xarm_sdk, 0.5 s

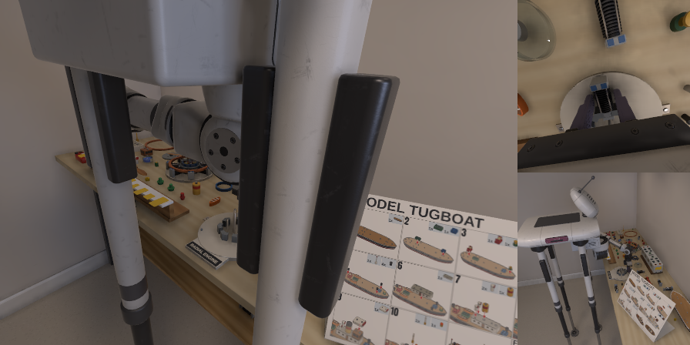R 507 180 33, 0 0 -100, -1 -100 0, 36. Base. Camera -39 -220 501, 75 52 -41, 60 -80 8
arm.set_servo_cartesian([506.5, 179.8, 33.0, 179.8, -0.2, -0.3])
arm.set_gripper_position(277)
base.move(0.0, 0.0, 0.0)

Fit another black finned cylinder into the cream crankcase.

arm.set_servo_cartesian([538.9, 139.5, 83.9, 179.8, -0.3, -1.8])
arm.set_gripper_position(385)
base.move(0.0, 0.1, 0.0)
